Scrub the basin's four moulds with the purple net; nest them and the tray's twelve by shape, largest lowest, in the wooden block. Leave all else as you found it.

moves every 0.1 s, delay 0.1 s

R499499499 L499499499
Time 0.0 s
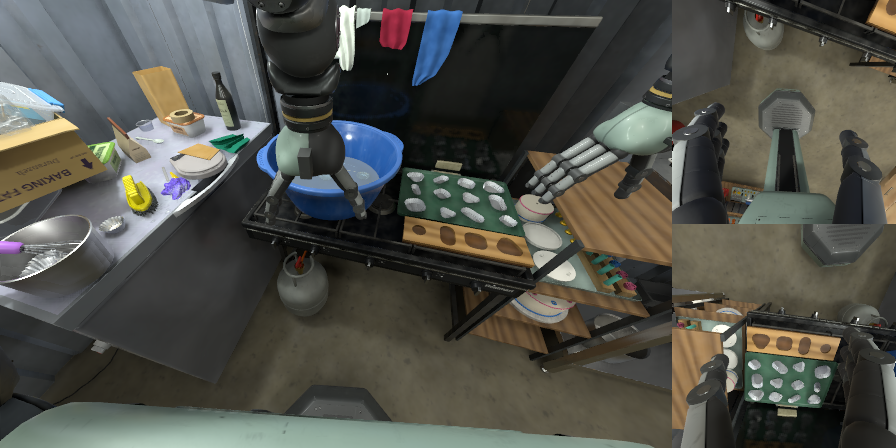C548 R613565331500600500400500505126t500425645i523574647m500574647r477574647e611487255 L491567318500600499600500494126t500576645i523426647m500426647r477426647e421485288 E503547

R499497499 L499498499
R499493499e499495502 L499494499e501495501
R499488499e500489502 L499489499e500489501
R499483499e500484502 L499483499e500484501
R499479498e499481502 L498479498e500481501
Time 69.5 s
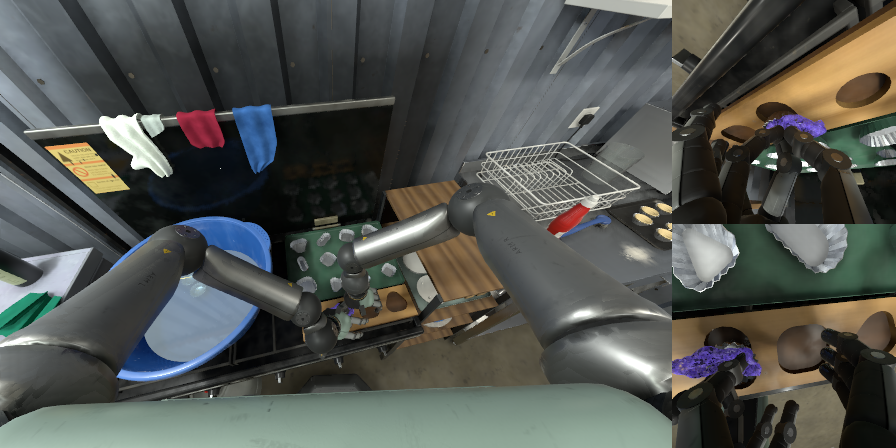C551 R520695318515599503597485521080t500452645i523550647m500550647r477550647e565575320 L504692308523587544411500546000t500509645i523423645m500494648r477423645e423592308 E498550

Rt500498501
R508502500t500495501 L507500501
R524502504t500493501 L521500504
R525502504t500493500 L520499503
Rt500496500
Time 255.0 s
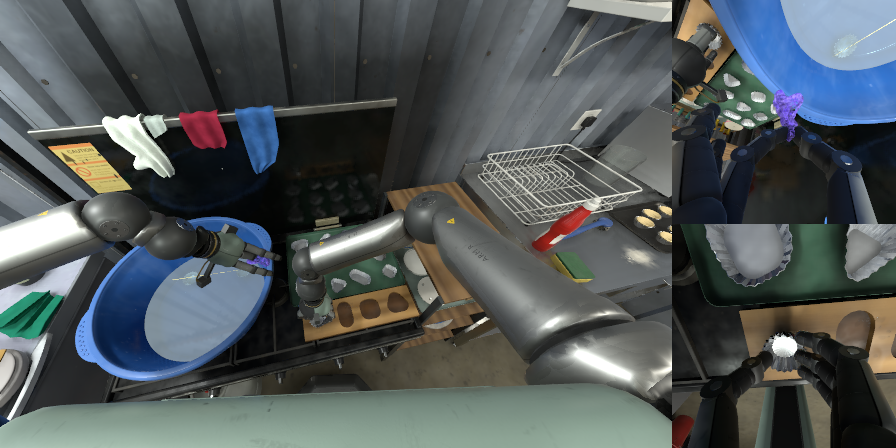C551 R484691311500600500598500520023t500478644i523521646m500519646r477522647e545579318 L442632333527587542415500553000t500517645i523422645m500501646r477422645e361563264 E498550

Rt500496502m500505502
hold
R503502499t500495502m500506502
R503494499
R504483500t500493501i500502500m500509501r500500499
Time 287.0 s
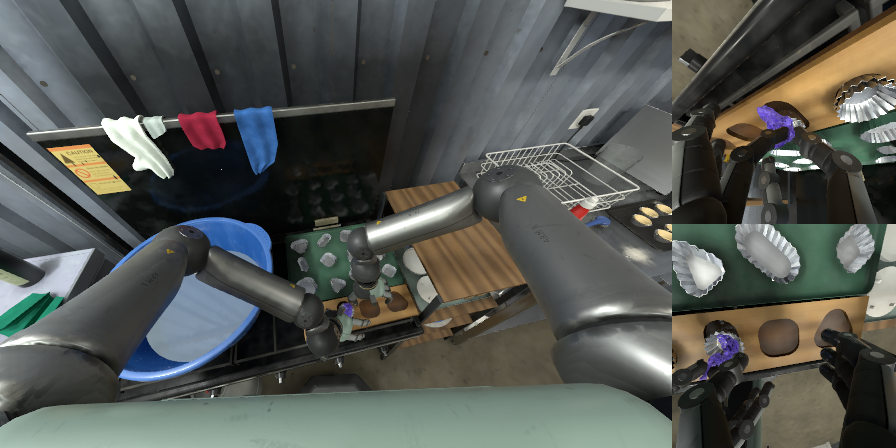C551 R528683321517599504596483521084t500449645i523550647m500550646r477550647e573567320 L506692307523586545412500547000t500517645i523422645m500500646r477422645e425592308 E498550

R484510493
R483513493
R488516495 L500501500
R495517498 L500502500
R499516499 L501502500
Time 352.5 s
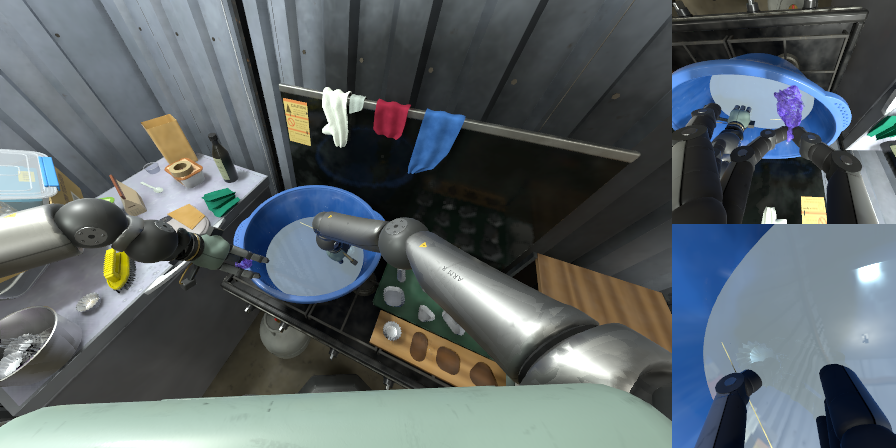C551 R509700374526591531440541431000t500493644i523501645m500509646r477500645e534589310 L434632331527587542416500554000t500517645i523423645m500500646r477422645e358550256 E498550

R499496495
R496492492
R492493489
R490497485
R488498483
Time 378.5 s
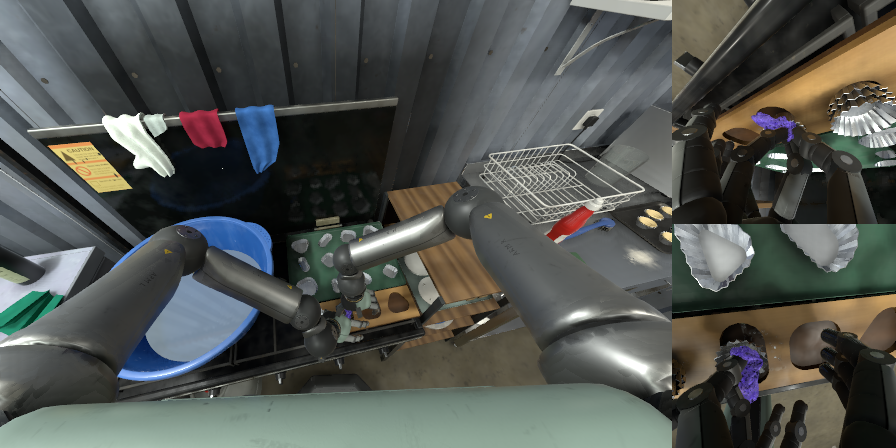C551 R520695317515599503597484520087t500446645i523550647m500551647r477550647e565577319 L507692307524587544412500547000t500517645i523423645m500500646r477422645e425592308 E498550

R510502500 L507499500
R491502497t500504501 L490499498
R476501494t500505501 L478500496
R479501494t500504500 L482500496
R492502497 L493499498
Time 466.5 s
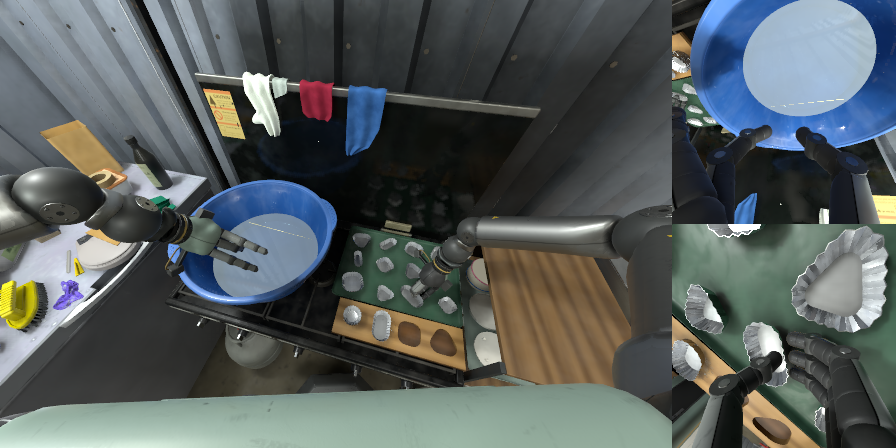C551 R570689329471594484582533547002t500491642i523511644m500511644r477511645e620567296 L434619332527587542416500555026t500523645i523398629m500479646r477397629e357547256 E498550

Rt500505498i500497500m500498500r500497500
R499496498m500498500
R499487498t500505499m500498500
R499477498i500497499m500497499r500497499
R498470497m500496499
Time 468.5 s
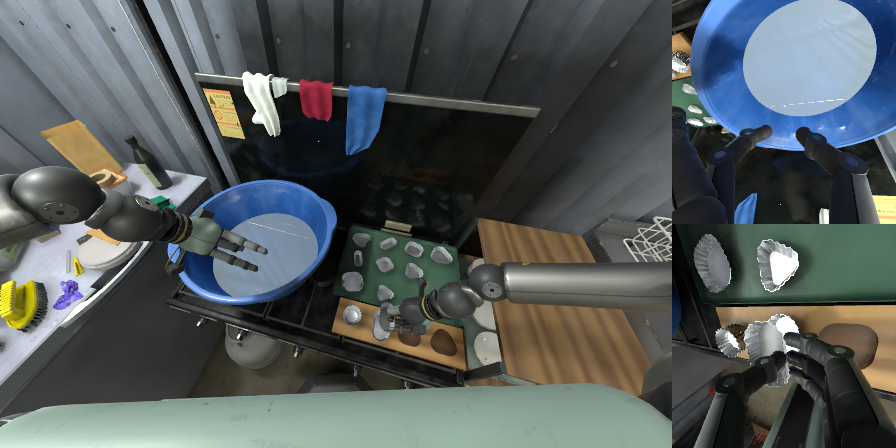C551 R543674303461591510588541477000t500494642i523509645m500509645r477508645e633568278 L434619333527587542416500555026t500523645i523398629m500479646r477397629e357547256 E498550

R496513496
R496514495
R497512496
R499511497
R500510498
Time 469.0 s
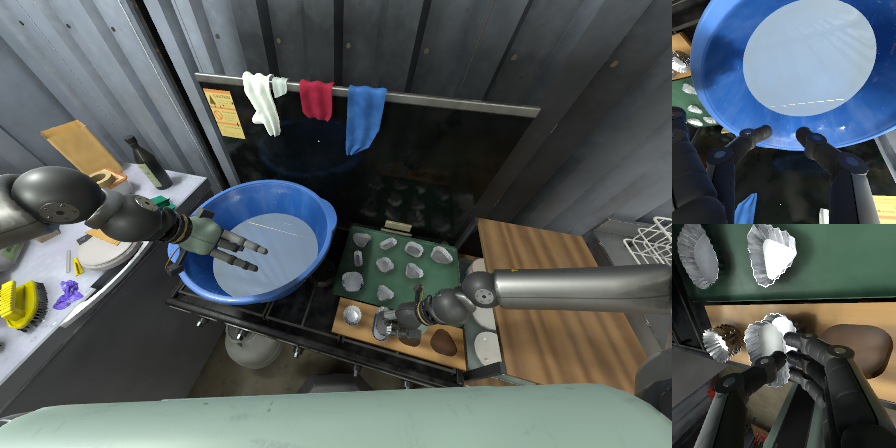C551 R542681301461591510588541477000t500494642i523509645m500509645r477508645e632571280 L434619333527587542416500555026t500523645i523398629m500479646r477397629e357547256 E498550

R500506499
hold
hold
hold
hold
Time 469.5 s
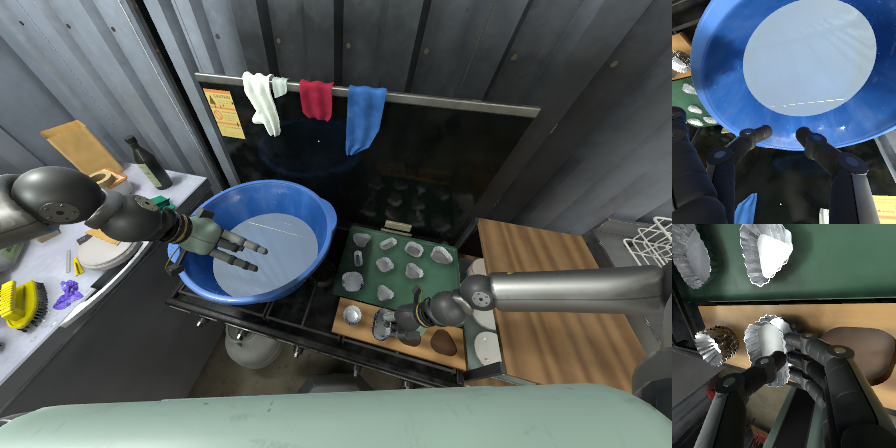C551 R541683301460591510588541477000t500494642i523509645m500509645r477508645e631573280 L434619333527587542416500555026t500523645i523398629m500479646r477397629e357547256 E498550

hold
R501499500
hold
hold
hold
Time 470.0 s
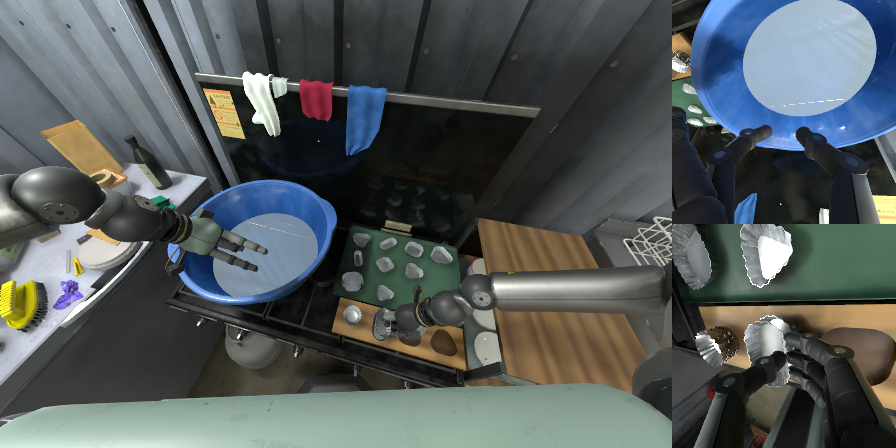C551 R542683302460591510588541477000t500494642i523509645m500509645r477508645e631573280 L434619333527587542416500555026t500523645i523398629m500479646r477397629e357547256 E498550

Rt500503498i500498499m500498499r500498499
Rt500499500i500499500m500499500r500499500
Ri500501500m500501500r500501500
hold
Rt500499500i500502500m500501500r500501500
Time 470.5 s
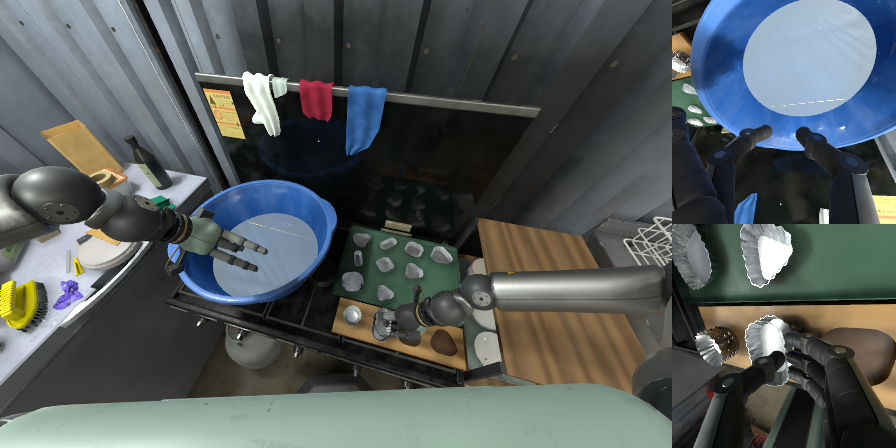C551 R542683302460591510588541477001t500492643i523510646m500511645r477510646e631573280 L434619333527587542416500555026t500523645i523398629m500479646r477397629e357547256 E498550

Rm500502500r500502500
Rt500496500i500504500m500504500r500504500
Ri500503500
Rm500502500
Rt500499500
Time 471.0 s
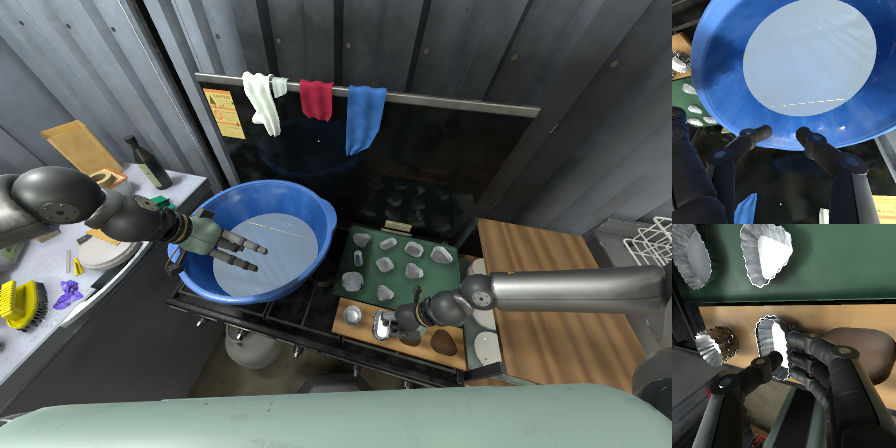C551 R542683301460591510588541477007t500489643i523513646m500514645r477513646e631573280 L434619333527587542416500555026t500523645i523398629m500479646r477397629e357547256 E498550

R501495500
R502487502
R503480509500502500500t500495500i500504500m500504500r500503500
R504477518499505499500t500490502i500508501m500508501r500508501
R507481531498509498500t500487502i500510501m500510501r500510501
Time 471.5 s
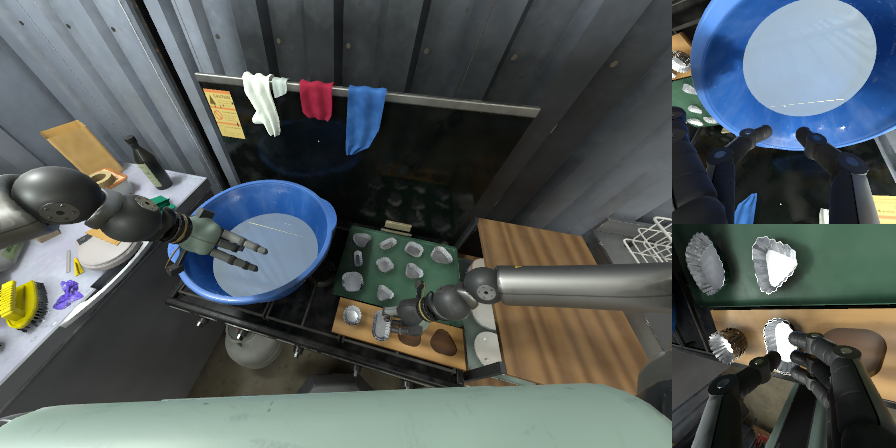C551 R542677304461591511588541475012t500486643i523515646m500516645r477515646e632570279 L434619333527587542416500555026t500523645i523398629m500479646r477397629e357547256 E498550

R510490544498513497500t500489502r500508501e492491516
R512495552498516497500i500505500r500505500e488493520
R513496555498518497500t500496500e486495521
R513496555498518496500e485496522
R513496554498518496500e482496524
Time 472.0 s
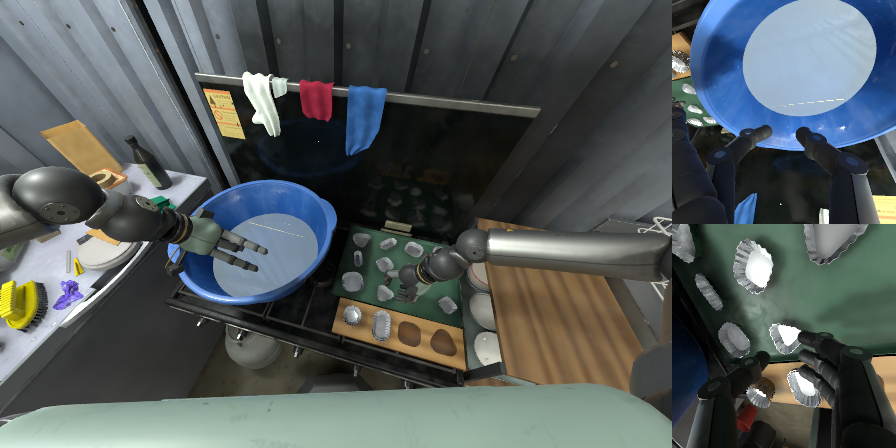C551 R549672333471594517578534448033t500474645i523525646m500524646r477525646e627565289 L434619332527587542416500555026t500523645i523398629m500479646r477397629e357547256 E498550

R513495555498518496500
R513495555498518496500
R513495554498518497500
R512496552498517497500
R511496545499515497500
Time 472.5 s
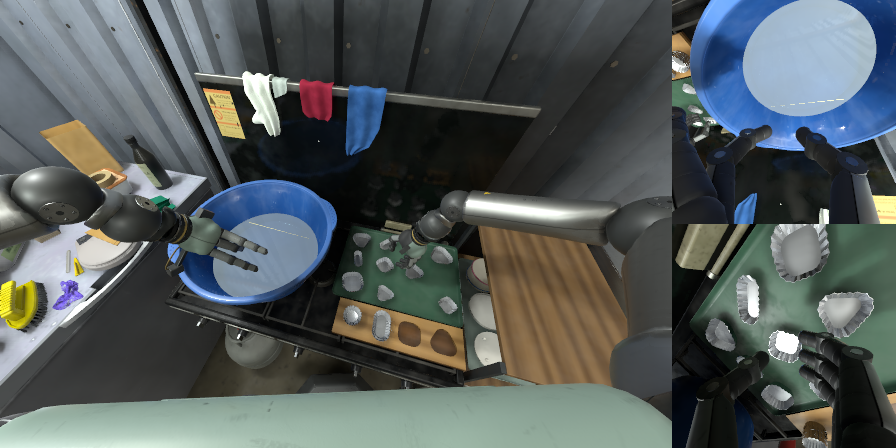C551 R556670360481596520560528425033t500474645i523525646m500525646r477525646e618564299 L434619332527587542416500555026t500523645i523398629m500479646r477397629e357547256 E498550

R508496535499512497500
R506498522499508498500
R502499509500503499500
R501499501
hold
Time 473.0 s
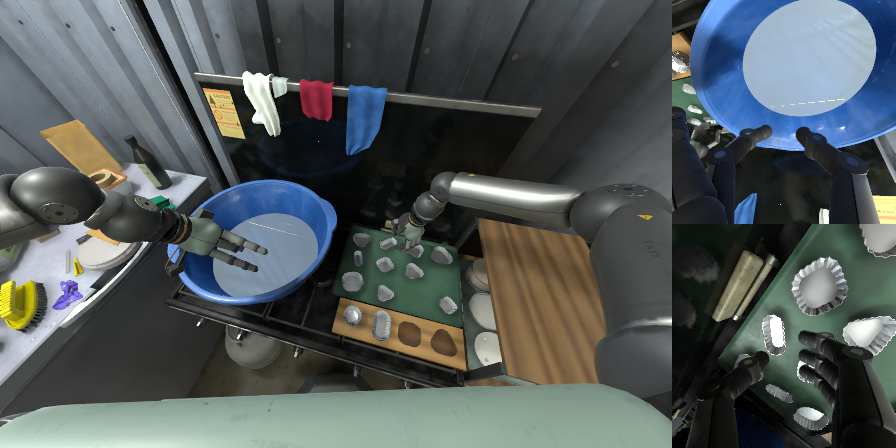C551 R559669373488597520549524416033t500474645i523525646m500525646r477525646e609565306 L434619332527587542416500555026t500523645i523398629m500479646r477397629e358547256 E498550

hold
R499506501t500503500i500497500m500497500r500497500
R498513502t500505500i500496500m500495500r500495500
R498516502500501500500i500496500
R498515503t500504500i500496500m500496500r500496500
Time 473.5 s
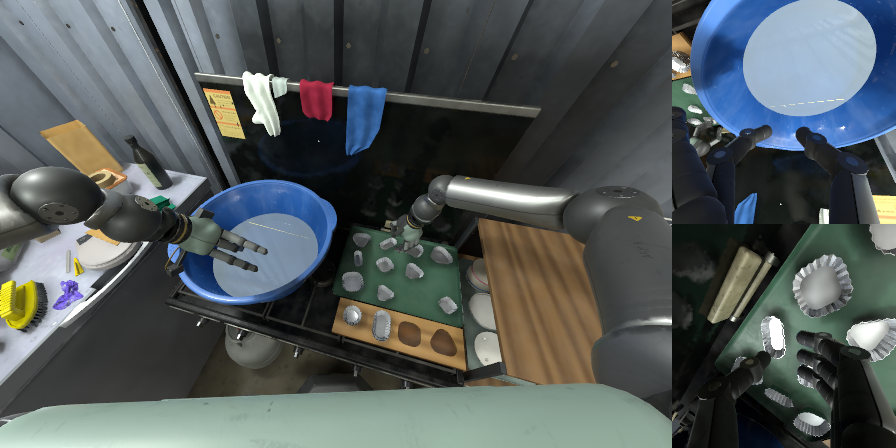C551 R558673374488597521549524416027t500476645i523522646m500521646r477522646e607567307 L434619332527587542416500555026t500523645i523398629m500479646r477397629e357547256 E498550

R497516503t500502500i500499500m500499500r500499500
R497516503501501500500t500506498i500497499m500497499r500497499
R498515502t500502500i500498500m500499500r500499500
R498514502t500503499m500498500r500498500
R499512502t500499501i500500501m500500501r500500501
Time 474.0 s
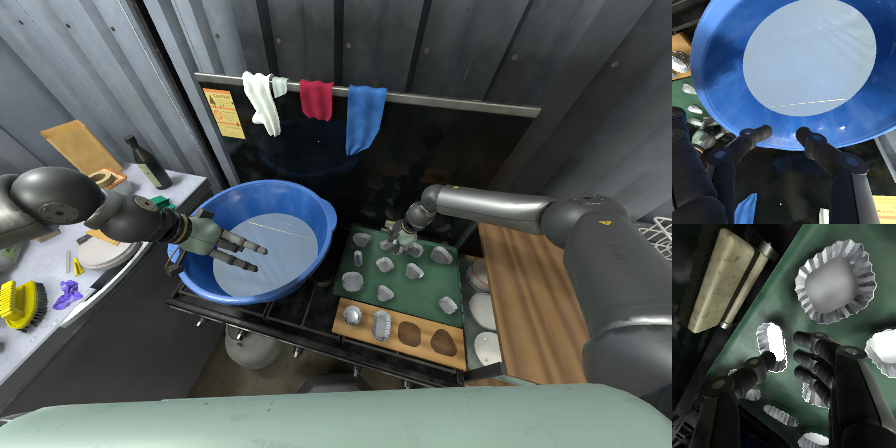C551 R557683376488597521547524415019t500481644i523518646m500518646r477518646e602573309 L434619332527587542416500555026t500523645i523398629m500479646r477397629e357547256 E498550

R499511501t500501500
R499509501t500505499i500498499m500498499r500498499
R500508501501500500500t500501501i500497500m500497500r500497500
R500505500502500501500t500501500i500498500m500498500r500498500
R500502499504500502500t500505498i500496499m500496499r500496499
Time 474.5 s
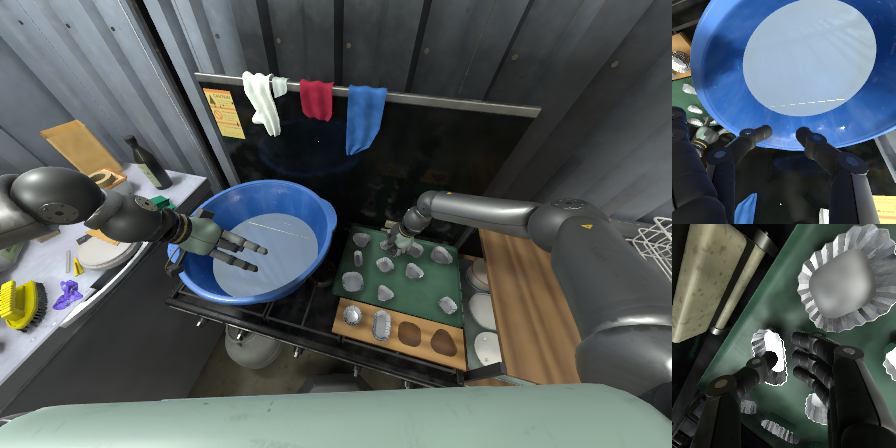C551 R556688377488597522547525416015t500483644i523517646m500516646r477516646e600576309 L434619332527587542416500555026t500523645i523398629m500479646r477397629e358547256 E498550

R500501499504500503500t500500501i500499500m500499500r500499500
R500501500504500502500t500503500i500499500m500499500r500499500
R500502500504500502500t500506498i500497499m500497499r500497499
R500502499504500502500t500499501i500500501m500501501r500501501
R500502499t500497501
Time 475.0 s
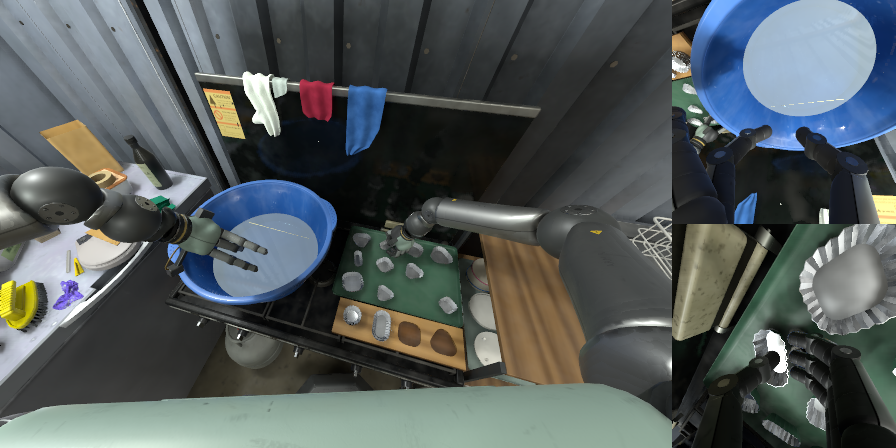C551 R556688378484594529546533418007t500488643i523513645m500512645r477512645e603577307 L434619332527587542416500555026t500523645i523398629m500479646r477397629e357547256 E498550

Ri500503502r500504502
Rm500503502
Rt500503500i500498501m500499501r500499501
Rt500504501i500496501m500496501r500497501
Rt500504500i500496500r500496500
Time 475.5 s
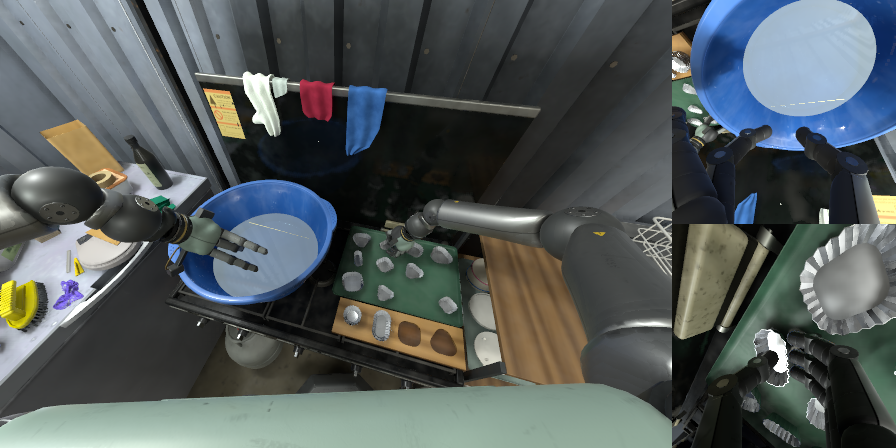C551 R556688378484594530546534418009t500485645i523512646m500512646r477512646e604577306 L434619332527587542416500555026t500523645i523398629m500479646r477397629e358547256 E498550

Rt500505500i500495500m500496500r500496500
Rt500505499i500496500m500496500r500496500
Rt500505500i500496501m500496501r500497501
R501495499t500499500m500501501r500497501e499495502
R501486499t500505498i500499499m500499499r500500499
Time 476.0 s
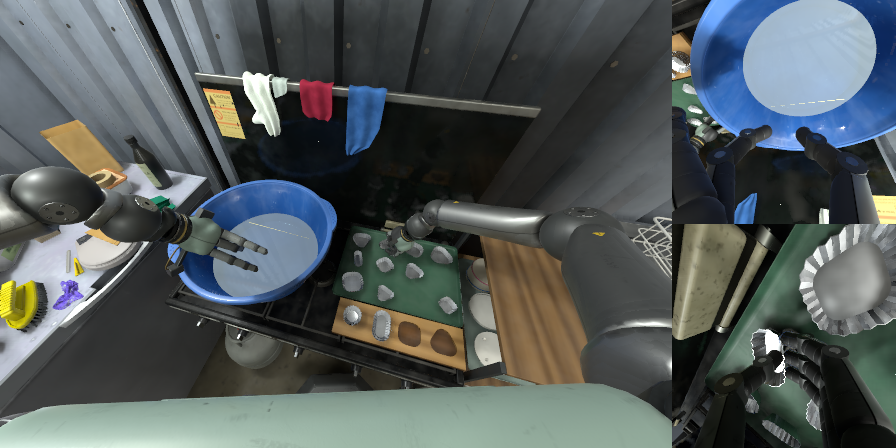C551 R556688378484594530546534418000t500489646i523506647m500506647r477506647e604577306 L434619332527587542416500555026t500523645i523398629m500479646r477397629e357547256 E498550

R500476499t500510495i500497497m500496497r500498498
R500470496t500514493i500496497m500494497r500496497
R498470487500497501500t500512494
R496478473500492501500i500495498r500494498
R494487459500487501500t500511495
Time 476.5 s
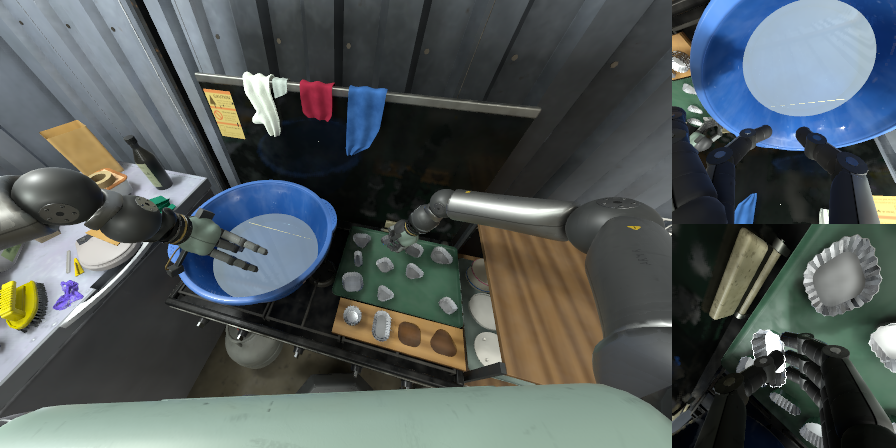C551 R555675372481594529550535421000t500491644i523505646m500507646r477506646e612569303 L434619332527587542416500555026t500523645i523398629m500479646r477397629e357547256 E498550

R492495449501484501500
R491499445501483502500
R490500444500483502500
R491500444500483502500e517497482
R491499445501483502500e515496483
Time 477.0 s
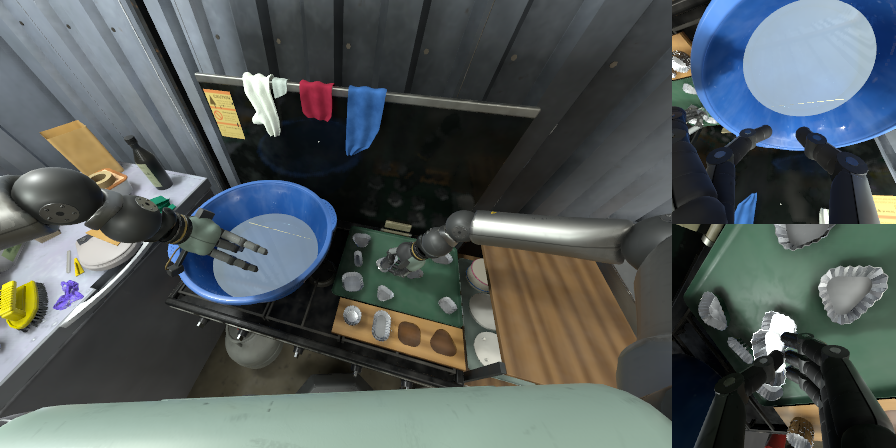C551 R550674344471593524571537440000t500491644i523505646m500507646r477506646e624567292 L434619332527587542416500555026t500523645i523398629m500479646r477397629e357547256 E498550

R490499444501482501500
R490499445500483501500
R491500445500483502500
R491499447501483502500
R492499453501485501500
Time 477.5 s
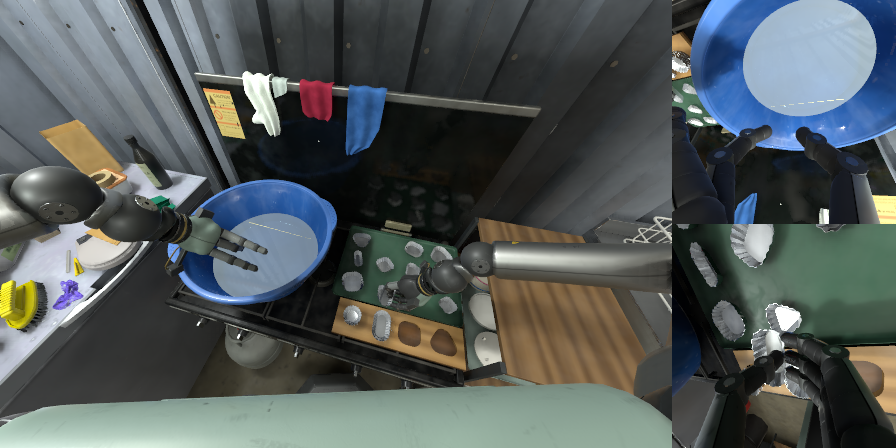C551 R545674317464592515584540464000t500491644i523505646m500507646r477506646e630567284 L434618332527587542416500555026t500523645i523398629m500479646r477397629e357547256 E498550

R494500462500489501500
R496500476500493501500
R498500489
hold
hold
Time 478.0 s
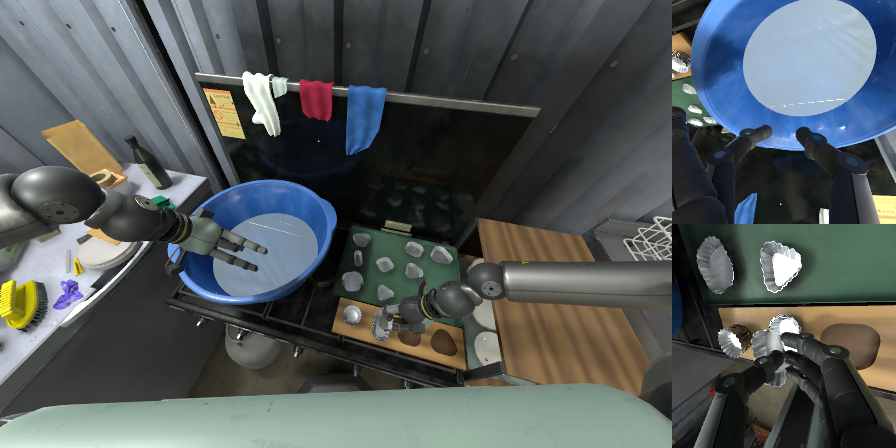C551 R542674303461591511588541477000t500491644i523505646m500507646r477506646e633568278 L434618333527587542416500555026t500523645i523398629m500479646r477397629e357547256 E498550

R500505495500505500500
R499511491500510500500
R499513491500510500500
R500512494500507500500e497506502
R500512497500504500500
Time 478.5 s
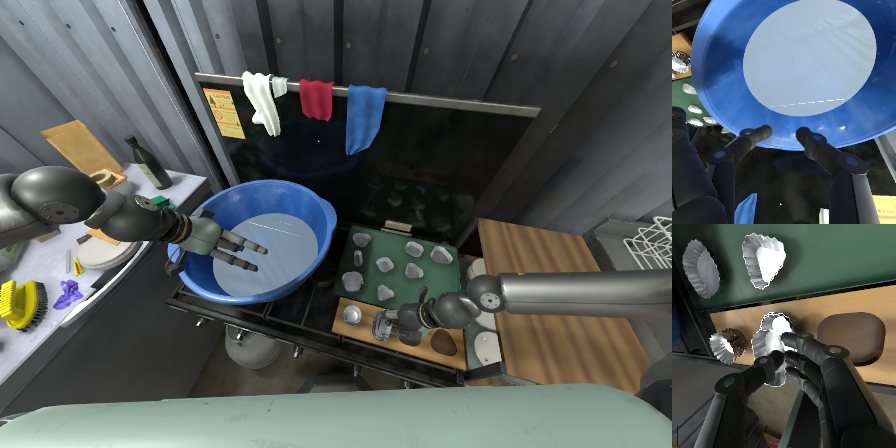C551 R542678301462591515585541466000t500491644i523505646m500507646r477506646e633571278 L434618333527587542416500555026t500523645i523398629m500479646r477397629e357547256 E498550

R500511498
R500507499i500494498m500495498r500494497 L500500499
hold
hold
R501499499
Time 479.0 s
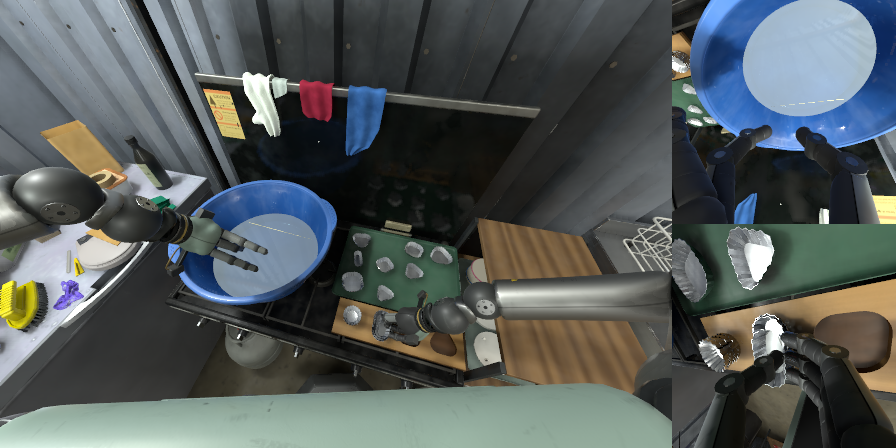C551 R542683300463591516584540464000t500491644i523505646m500507646r477506646e632573279 L434619333527587542416500555026t500523645i523398629m500479646r477397629e357547256 E498550

Rt500508497i500495498m500496499r500496498
Rt500503499i500498500m500499500r500499500
Rt500499500i500501500m500501500r500501500
hold
Ri500501500m500501500r500501500
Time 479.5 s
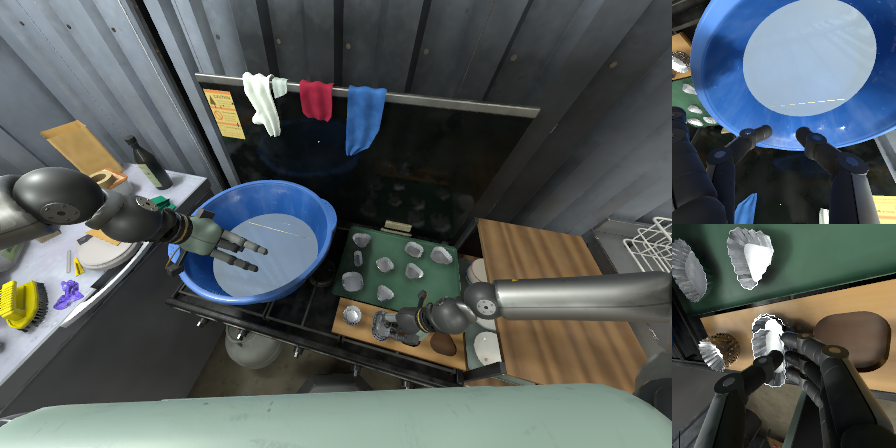C551 R542682300463591516584540464000t500490645i523506647m500508647r477507646e632573278 L434619333527587542416500555026t500523645i523398629m500479646r477397629e357547256 E498550

Rt500499500i500501500m500501500
Rt500497500i500503500m500503500r500503500
Rt500492500i500508500m500507500r500507500
Rt500493500i500508500r500507500
Rt500496500
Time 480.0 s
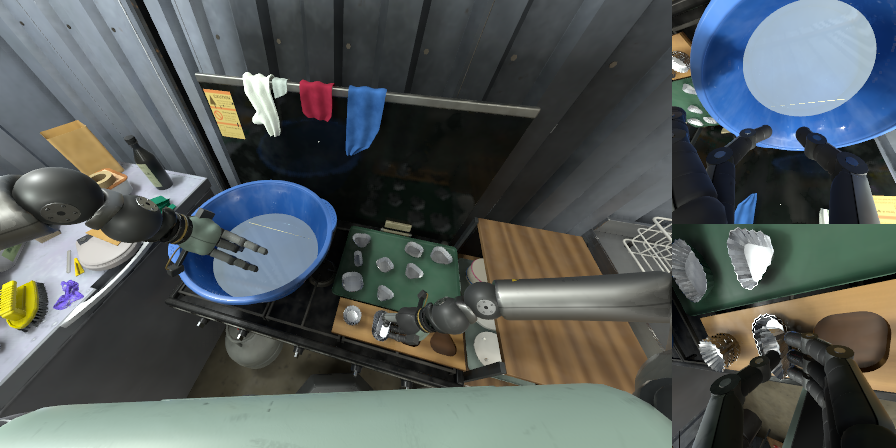C551 R542682300463591516584540464009t500485645i523511647m500512646r477511646e632573278 L434619333527587542416500555026t500523645i523398629m500479646r477397629e357547256 E498550

Rr500503501
Rm500501500
R500498500
R500490502
R501482506t500498500i500502500m500502500r500502500
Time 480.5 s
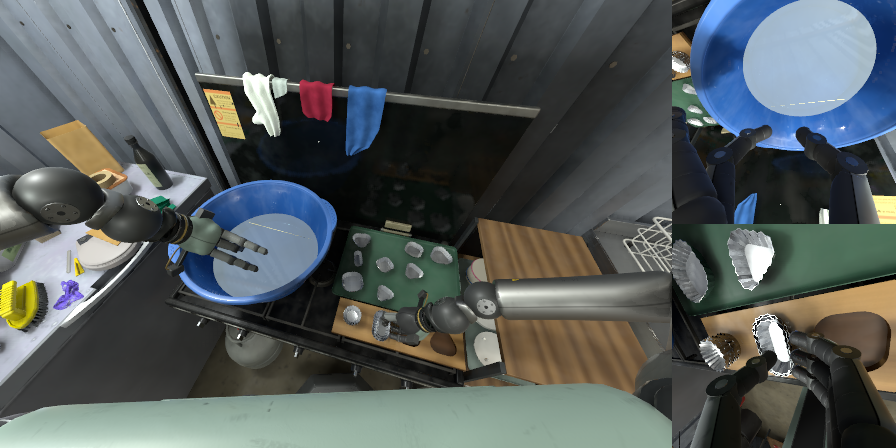C551 R542682300463591516584540464015t500483645i523516647m500515647r477516647e632573278 L434619333527587542416500555026t500523645i523398629m500479646r477397629e357547256 E498550

R500479516500498499500t500495500i500505500m500505500r500505500
R497481527500495498500t500492500i500508500m500508500r500508500
R493486543500492497500t500492500i500508500m500508500r500508500
R492493553499490496500i500505500e474490540
R490495558499490495500e467490544
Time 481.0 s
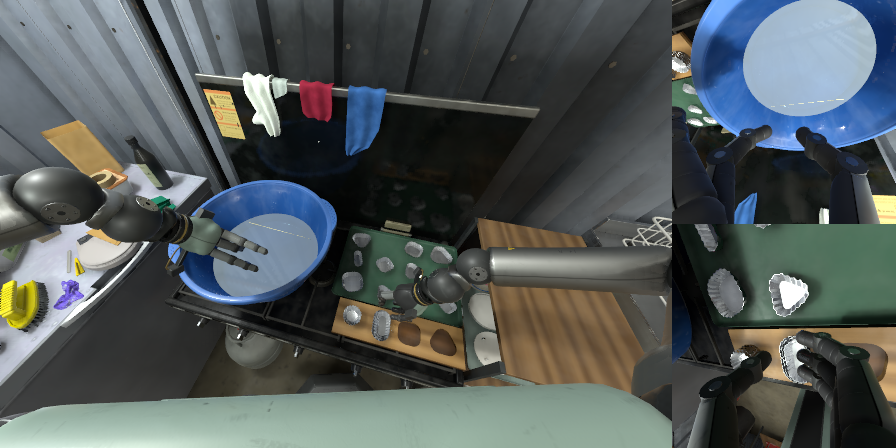C551 R540673318465593511589537473032t500475645i523524647m500524647r477524647e626567289 L434619333527587542416500555026t500523645i523398629m500479646r477397629e357547256 E498550

R490495559499489495500e465491541
R490495557499489495500e462492538
R490495558499489495500
R490495557500489495500
R491496553500490495500
